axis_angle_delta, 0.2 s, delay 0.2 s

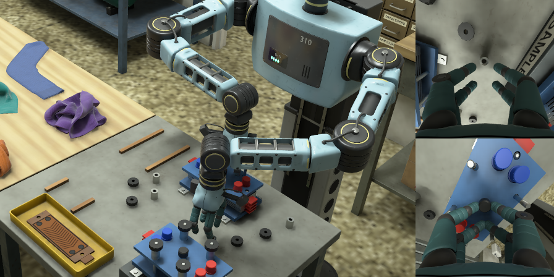R 378 37 92, 0 0 -100, -83 -56 1, 14, tips 19 -15 130, 19 15 130, -19 5 127, -19 -4 128. L 551 116 60, 0 0 -100, 94 35 0, 28, tips 19 22 131, 19 -22 131, -19 -22 131, -19 22 131. Base. Camera 1441 819 1125, -63 -52 -58, -68 73 9

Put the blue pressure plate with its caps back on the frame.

right position: 0.0 0.0 -0.4; rotation: -0.17 -0.98 0.02 0.5; gripper: 0.0; thumb: 0.0 2.6 -1.4; index: 0.0 -4.0 -2.9; middle: 0.0 -3.1 -2.5; ring: 0.0 3.1 -2.5
left position: -0.1 0.0 -0.5; gripper: 2.8; thumb: 0.0 0.0 0.0; index: 0.0 -0.1 0.0; middle: 0.0 0.0 0.0; ring: 0.0 0.0 0.0
base: 0.0 0.0 0.0
